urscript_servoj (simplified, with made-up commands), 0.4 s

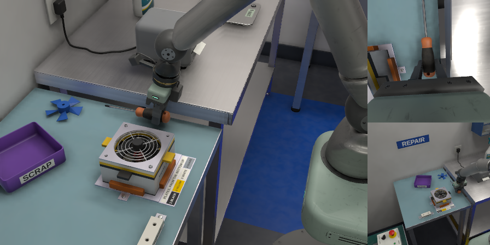R joints -3 24 4 111 -5 35 11, 547 46 829, 17 0 -98, -2 -100 0, 30. Torso joints 398. Base. Camera 191 894 1586, 24 -72 -65, -95 -32 0
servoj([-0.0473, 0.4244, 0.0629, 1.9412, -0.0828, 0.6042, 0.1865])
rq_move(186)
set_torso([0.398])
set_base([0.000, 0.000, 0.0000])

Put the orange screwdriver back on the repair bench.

servoj([-0.0506, 0.4466, 0.0597, 1.9493, -0.0863, 0.5735, 0.1912])
rq_move(151)
set_base([0.000, 0.000, -0.0001])
